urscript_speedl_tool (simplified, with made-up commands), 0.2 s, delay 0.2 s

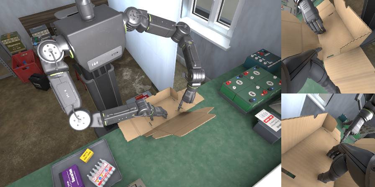R 39 841 537, 1 100 0, 90 -1 44, 56, tips 12 3 104, 17 71 105, 3 73 105, -10 74 102, -24 76 92. L 229 809 631, 28 91 32, 59 -43 69, 81, tips 15 26 96, 22 -123 79, 4 -34 54, -8 -32 50, -20 -31 45. Base. Camera 1616, -6 75 65, 100 8 0

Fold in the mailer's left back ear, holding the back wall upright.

right: speedl(in_tool([0.000, 0.000, 0.000, 0.00, 0.00, 0.00]), a=5)
right: rq_move(82)
right: set_thumb([0.000, 0.000, 0.000])
right: set_index([0.000, 0.000, 0.000])
right: set_middle([0.000, 0.000, 0.000])
right: set_ring([0.000, 0.000, 0.000])
right: set_little([0.000, 0.000, 0.000])
left: speedl(in_tool([-0.061, 0.112, 0.040, 0.01, -0.08, 0.14]), a=5)
left: rq_move(1)
left: set_thumb([0.000, 0.000, 0.000])
left: set_index([0.000, -0.022, -0.024])
left: set_middle([0.000, 0.000, 0.000])
left: set_ring([0.000, 0.000, 0.000])
left: set_little([0.000, 0.000, 0.000])
set_base([0.000, 0.000, 0.00])
